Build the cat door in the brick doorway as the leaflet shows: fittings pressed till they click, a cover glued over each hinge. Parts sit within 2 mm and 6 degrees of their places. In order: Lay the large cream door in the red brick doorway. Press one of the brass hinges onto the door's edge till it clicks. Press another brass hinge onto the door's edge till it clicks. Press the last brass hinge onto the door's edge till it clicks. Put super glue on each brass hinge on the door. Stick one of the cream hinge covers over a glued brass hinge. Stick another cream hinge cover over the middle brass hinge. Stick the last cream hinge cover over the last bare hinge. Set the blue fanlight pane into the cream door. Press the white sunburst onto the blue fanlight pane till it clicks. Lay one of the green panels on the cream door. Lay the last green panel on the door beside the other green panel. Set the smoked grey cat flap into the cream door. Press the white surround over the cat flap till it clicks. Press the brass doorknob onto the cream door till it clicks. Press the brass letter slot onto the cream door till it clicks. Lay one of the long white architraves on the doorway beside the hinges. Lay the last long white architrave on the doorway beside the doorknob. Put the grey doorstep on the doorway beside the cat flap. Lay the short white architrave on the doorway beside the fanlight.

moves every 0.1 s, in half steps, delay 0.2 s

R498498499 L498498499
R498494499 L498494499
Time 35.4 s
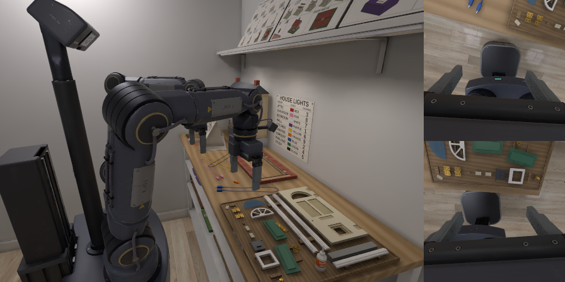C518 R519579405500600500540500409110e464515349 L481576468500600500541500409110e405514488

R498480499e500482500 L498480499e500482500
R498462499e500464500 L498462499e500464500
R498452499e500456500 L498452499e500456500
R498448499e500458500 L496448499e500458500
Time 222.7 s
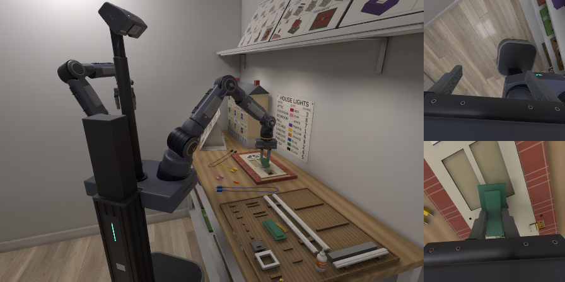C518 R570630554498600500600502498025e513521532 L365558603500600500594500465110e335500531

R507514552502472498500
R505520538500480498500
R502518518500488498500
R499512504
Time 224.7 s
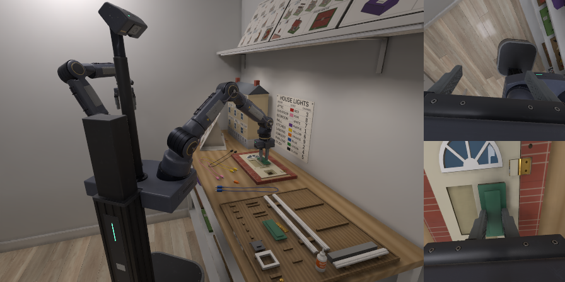C518 R572635568500600500597500524025e516529539 L365558603500600500594500465110e335500531

R498506498
R498506498500500502500
R498508498
R500508498
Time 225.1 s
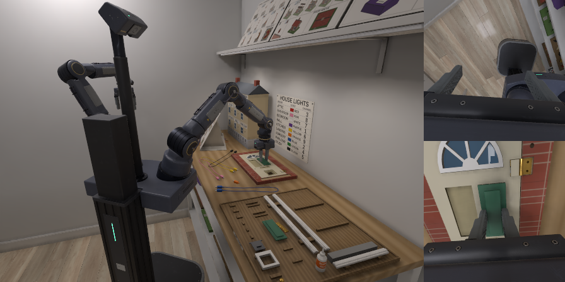C518 R572637568500600500597500524025e516530540 L365558603500600500594500465110e335500531

R498508500
R498504500
R498504500
hold
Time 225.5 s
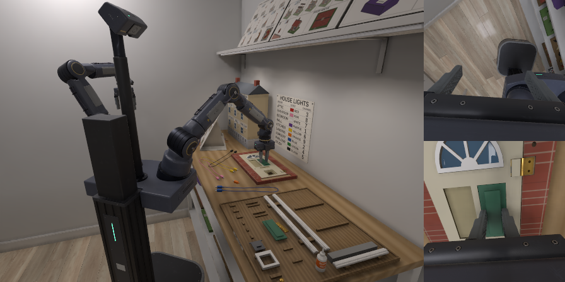C518 R572638568499600500597501524025e517531540 L365558603500600500594500465110e335500531

hold
hold
R498502498
R498500498
R498498498500498500510
R498498498500498500507
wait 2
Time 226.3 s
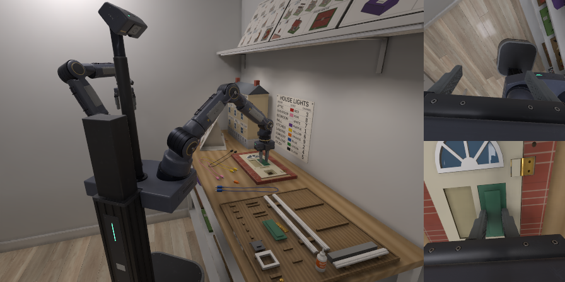C518 R572638568499600500597501525025e517531540 L365559603500600500594500465110e335500531

hold
hold
hold
hold
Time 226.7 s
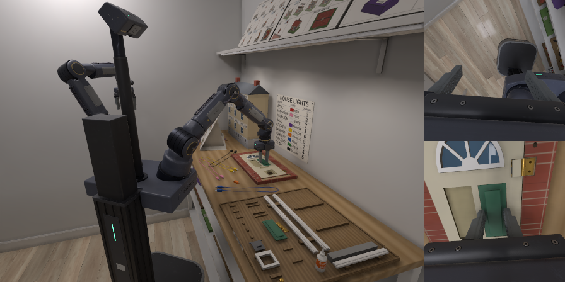C518 R572638568499600500597501525032e517531540 L365558603500600500594500465110e335500531

R500490500
R500480500500500500505
R498470498
R497466494e486484498
R496474482
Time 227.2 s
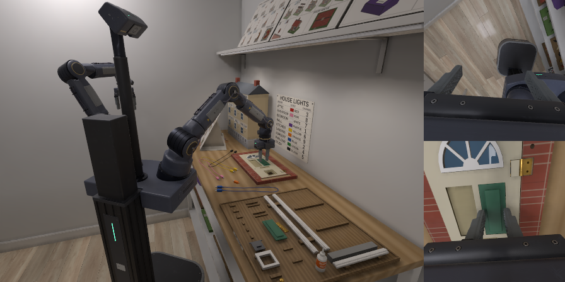C518 R572636568499600500597501525032e517530540 L365558603500600500594500465110e335500531

R493486465
R490492437
R486496411
R485498399
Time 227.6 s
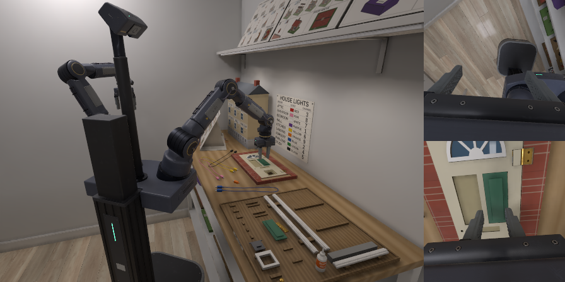C518 R571631563499600500597501525037e514526537 L365559603500600500594500465110e335500531

R482498395
R482496395
R482496393
R482496393
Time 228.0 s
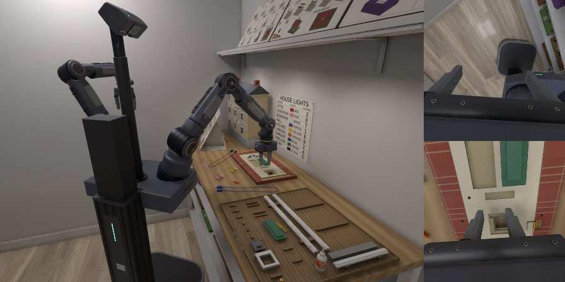C518 R567631540499600500597501525037e514518526 L365558603500600500594500465110e335500531

R484496393
R484498393e494484456
R482498391e494486458
R482496393
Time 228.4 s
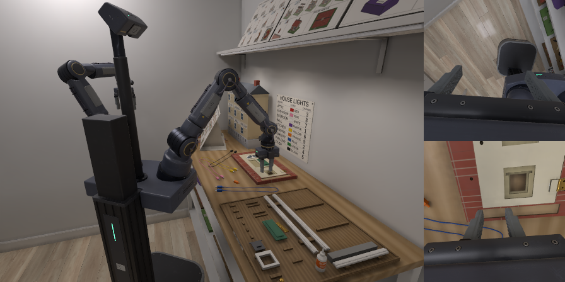C518 R563630514499600500597501525037e513512511 L365558603500600500594500465110e336500531

R482496393
R482496391
R482496395
R484498393
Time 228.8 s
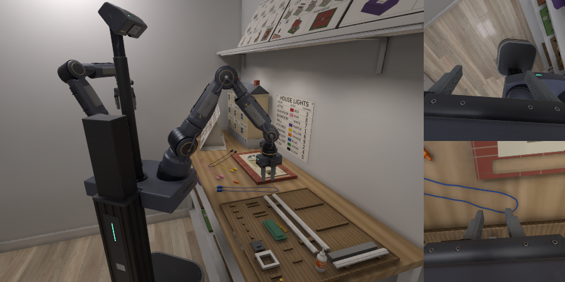C518 R560630490499600500597501525037e512510501 L365558603500600500594500465110e336500531

R482498393
R482496395
R484496395
R484498395
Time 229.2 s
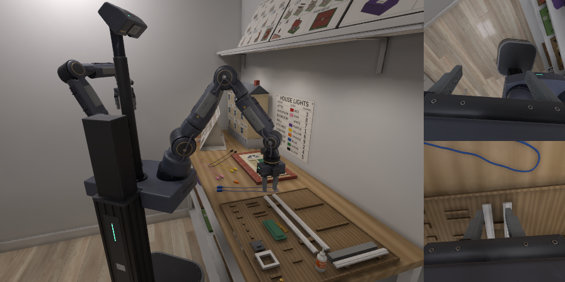C518 R556629467499600500597501525037e513511493 L365558603500600500594500465110e336500531

R482498395
R482498393e522522469
R482496391e524526465
R485498399e521528461
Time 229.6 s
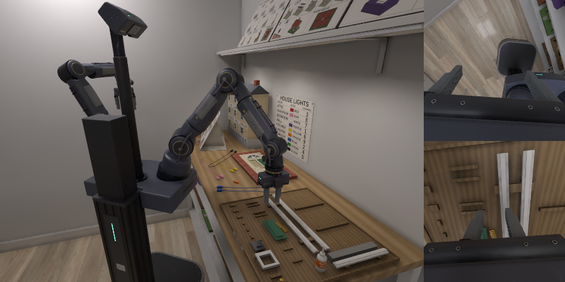C518 R553629447499600500597501525037e515513487 L365558603500600500594500465110e336500531

R486498407e517528459
R487498433e512522468
R490496457
R495498480
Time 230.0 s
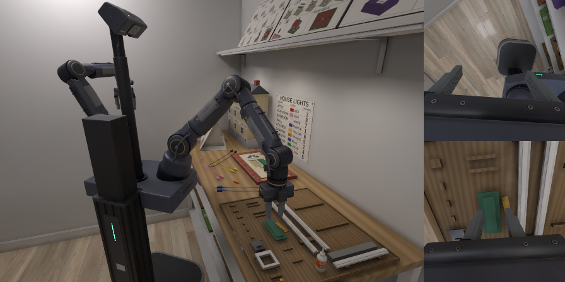C518 R549629424499600500597501525037e521520477 L365558603500600500594500465110e336500531

hold
R500498500
hold
hold
hold
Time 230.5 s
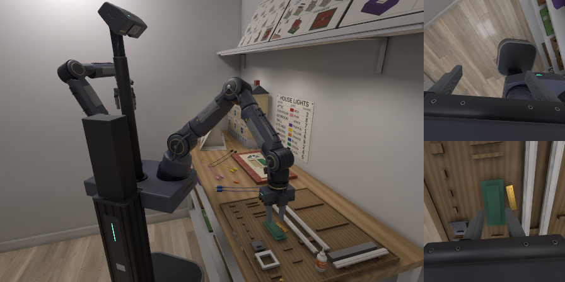C518 R549628421499600500597501525037e521521476 L365558603500600500594500465110e336500531

hold
hold
hold
hold
R498500502
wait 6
R498506500
R498514500
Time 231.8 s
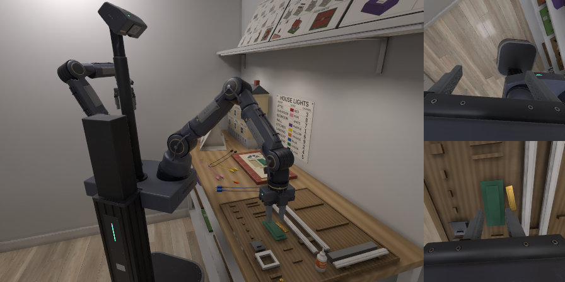C518 R549629421499600500597501525037e521521476 L365558603500600500594500465110e336500531

R496526501
R496534501502498498500e503512479
R498530500e499508476
R498520498e498506484
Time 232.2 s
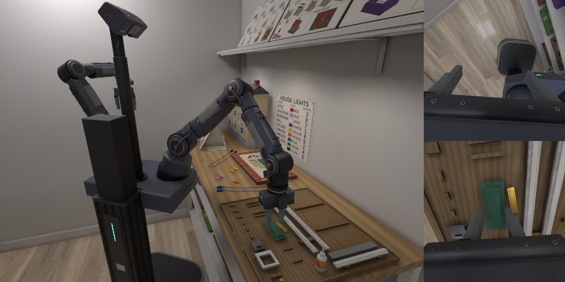C518 R549633422499600500597501525037e522523475 L365558603500600500594500465110e336500531

R498512500e499504490
Re497500492
R500500500
hold
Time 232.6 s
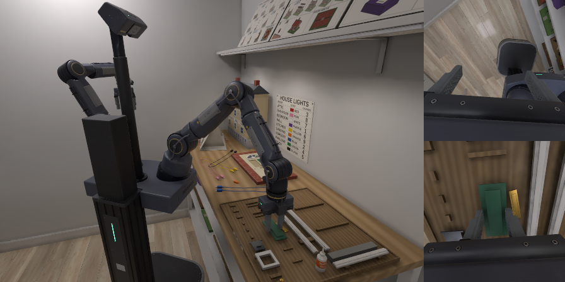C518 R549637421500600501597500526037e522524471 L365558603500600500594500465110e336500531

hold
R498498500500500500463
hold
hold
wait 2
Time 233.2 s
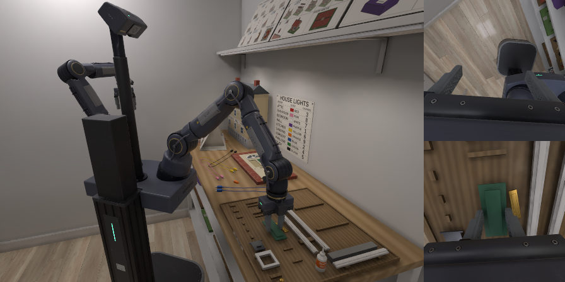C518 R549638421500600501597500526037e522524470 L365558603500600500594500465110e336500531

hold
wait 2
R498488500
R498478500
R498468502
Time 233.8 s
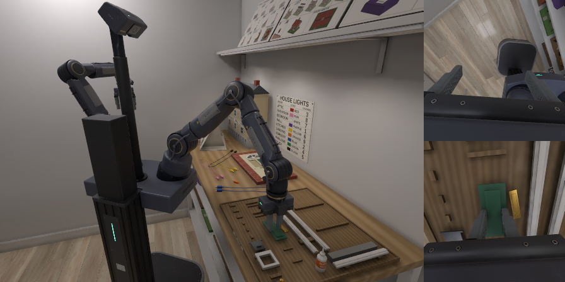C518 R549638421500600501597500526025e522524470 L365558603500600500594500465110e336500531

R499464504
R500474518
R501488538
R505494568
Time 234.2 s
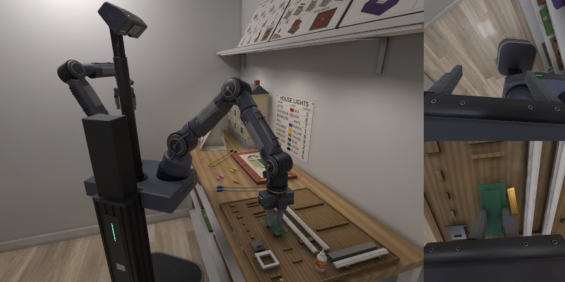C518 R549631422500600501597500526025e519521472 L365558603500600500594500465110e336500531

R504498594
R504498606
R506498608
R507498610
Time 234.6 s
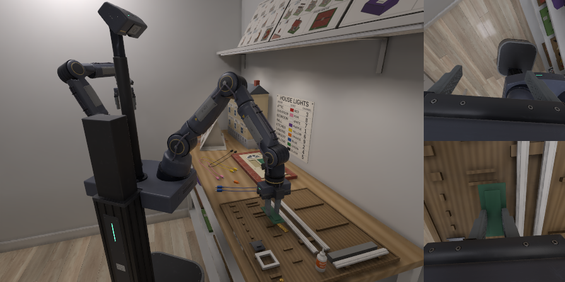C518 R550630436500600501597500526025e516515479 L365558603500600500594500465110e336500531

R506500608
R507500610
R505498610
R505498610
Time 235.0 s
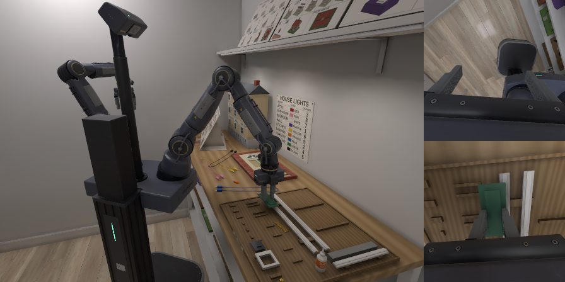C518 R551630460500600500597500526025e511510487 L365558603500600500594500465110e336500531

R506500608
R506500608
R507498610
R506498608
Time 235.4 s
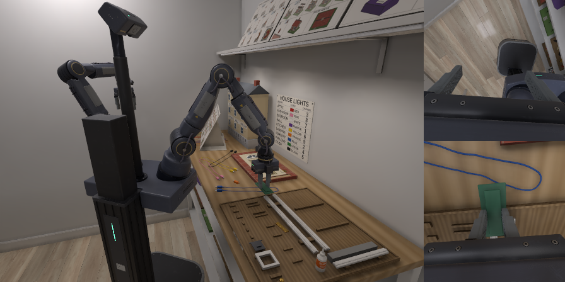C518 R553630484500600500597500526025e508507493 L365558603500600500594500465110e336500531

R507498610
R506498608
R506500608
R506500606
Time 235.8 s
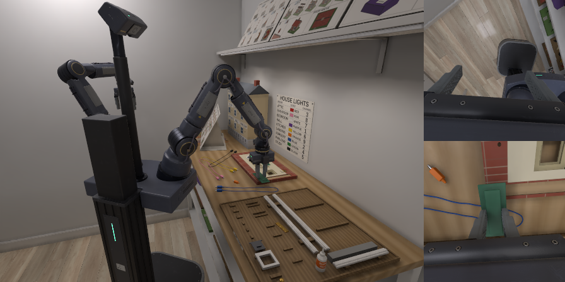C518 R555630509500600500597500526025e509508501 L365558603500600500594500465110e336500531

R506498606
R506498608e504518560
R505498610
R506502606502502500500
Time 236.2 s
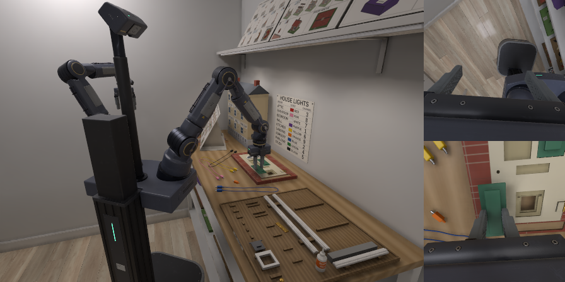C518 R557630536500600500597500526025e511512515 L365558603500600500594500465110e336500531

R505506600
R505514580
R504520558
R502518532
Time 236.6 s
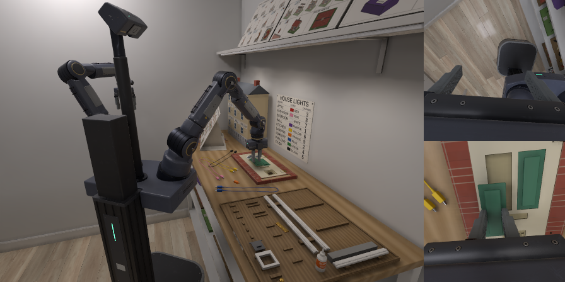C518 R558631557500600501597500525025e512516525 L365559603500600500594500465110e336500531

R499512510
hold
hold
hold
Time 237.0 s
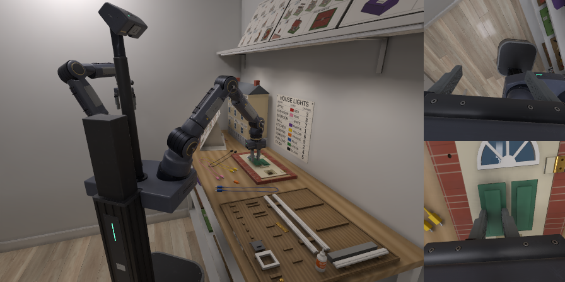C518 R558635565500600501597500525025e514521531 L365558603500600500594500465110e335500531

hold
hold
R499498496
hold
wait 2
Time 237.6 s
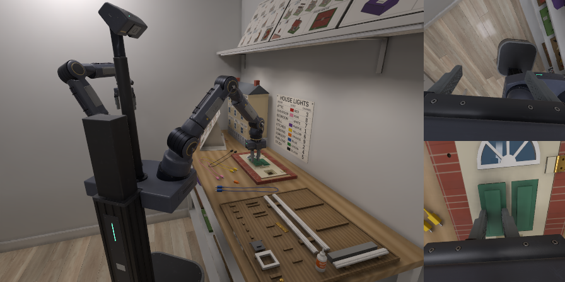C518 R558635565500600501597500525025e514521530 L365559603500600500594500465110e335500531

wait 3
R500502498
R500504498500500498500
R500506498
R498508498
R498508498
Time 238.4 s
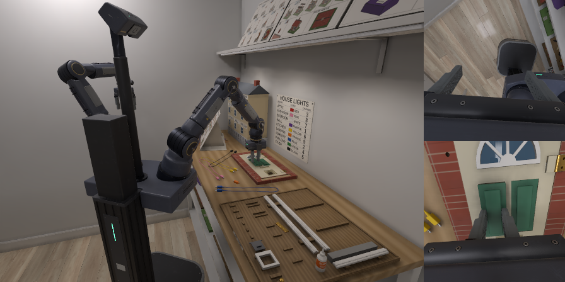C518 R559636565501600501597499525025e514521531 L365558603500600500594500465110e335500531

R500508498
R500506498
R498504498
hold
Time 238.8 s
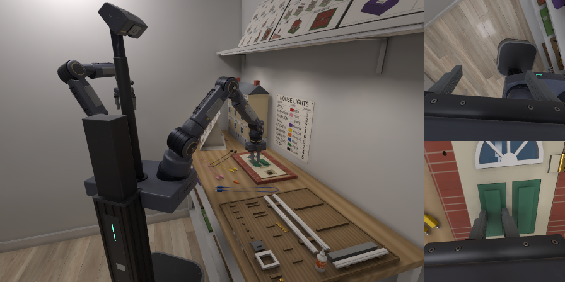C518 R559638565501600501597499525025e515522532 L365559603500600500594500465110e335500531

hold
hold
R498502498500500500510
R498502498500500500507
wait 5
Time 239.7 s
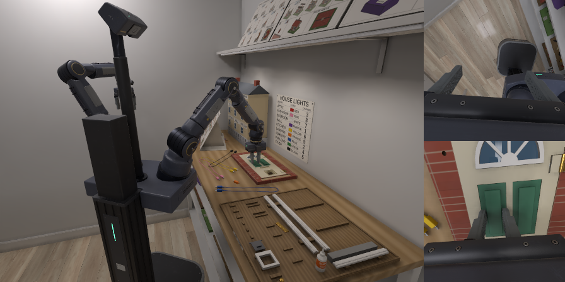C518 R559638565500600501597499525033e515522532 L365559603500600500594500465110e335500531

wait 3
R500492498
R500482498500500500483
R500470498
R499464496
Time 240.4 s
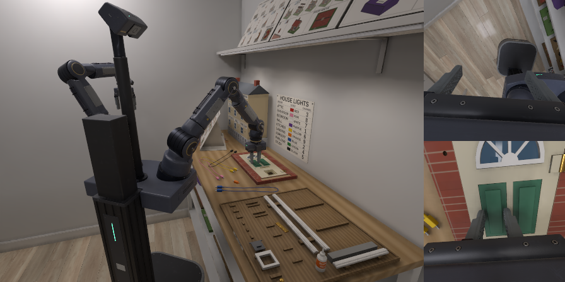C518 R558637565500600501597500525032e515522532 L365559603500600500594500465110e335500531

R500472484500504500500
R500486468500508500500
R502494439500516500500
R503496415500524500500
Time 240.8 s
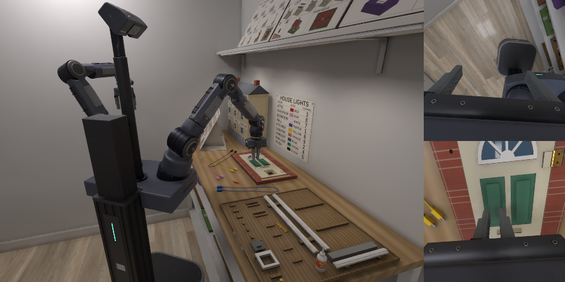C518 R559631562500600500597500523015e513519529 L365558603500600500594500465110e335500531

R503496399500526500500
R504496393500528500500
R504496393500528500500
R504498393500528500500
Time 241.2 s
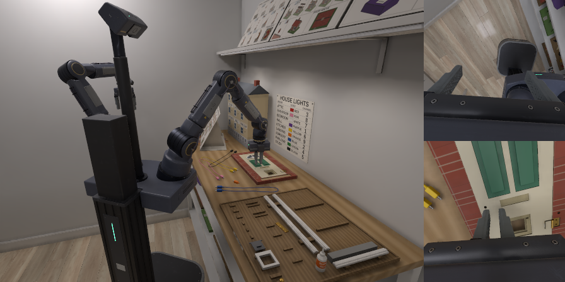C518 R559631543501600500600499506015e512514520 L365558603500600500594500465110e335500531

R502498395500528500500
R502496393500528500500
R504496393500528500500
R504498395498528500500
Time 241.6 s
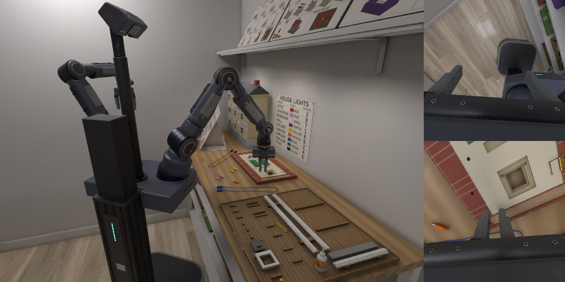C518 R561630517501600501598499481015e512511507 L365558603500600500594500465110e336500531

R504498391498528500500e505500475
R502498395500528500500e507502477
R500496395500528500500
R494496394500528500500
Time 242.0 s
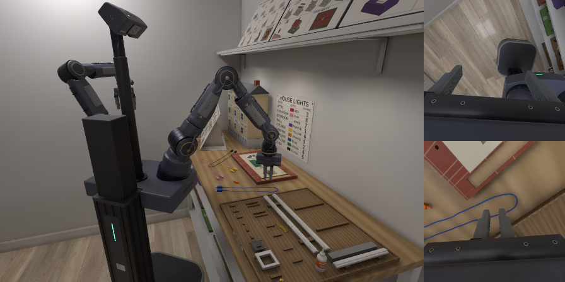C518 R561630496501600500593500463015e512510502 L365558603500600500594500465110e336500531

R482498395500528500500
R472498399500528500500
R465496402498528500500
R461496400498528500500
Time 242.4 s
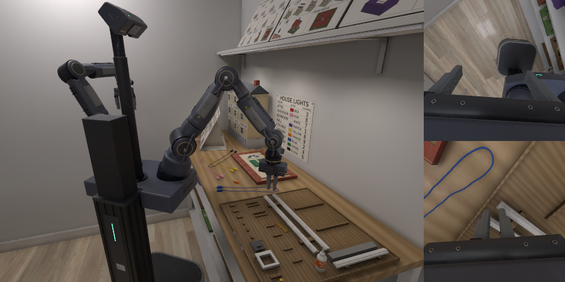C518 R559630473500600500583500444015e514511496 L365558603500600500594500465110e336500531

R461498400500528500500
R461498402500528500500
R461498402500528500500
R461498400500528500500
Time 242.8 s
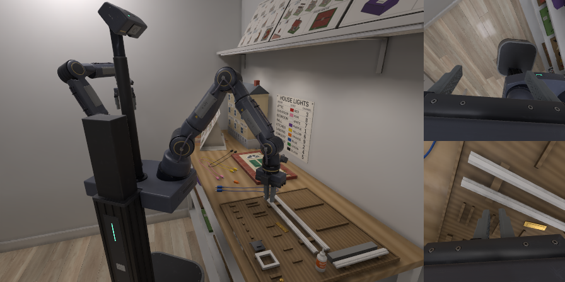C518 R550629449500600500567500425015e515512488 L365558603500600500594500465110e336500531

R461496400500528500500
R461496404498528500500
R459498403498528500500
R461498404500526500500
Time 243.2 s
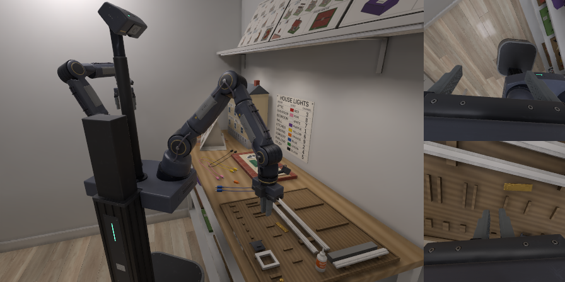C518 R542629430500600500551500414015e517516482 L365558603500600500594500465110e336500531

R464498408500526500500
R464498412500526500500e516538455
R473498435500518500500
R483498460498510500500
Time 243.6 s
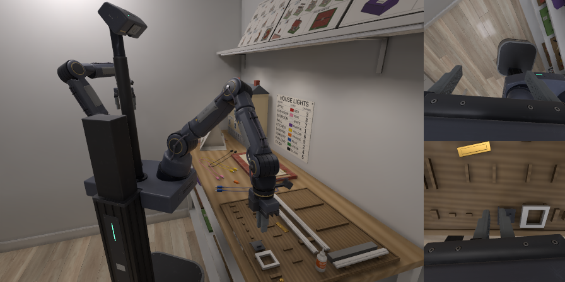C518 R534629409500600500532500405015e520522471 L365558603500600500594500465110e336500531

R490498483498506500500
hold
hold
hold
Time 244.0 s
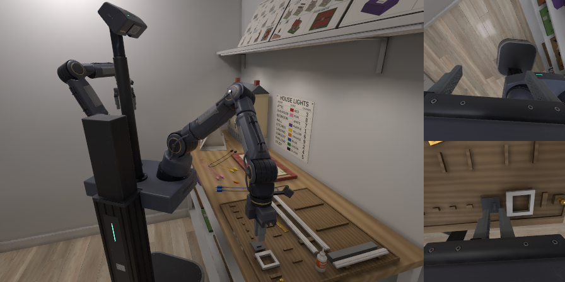C518 R531629401500600500525500403015e522527466 L365558603500600500594500465110e336500531

hold
hold
R500500502
hold
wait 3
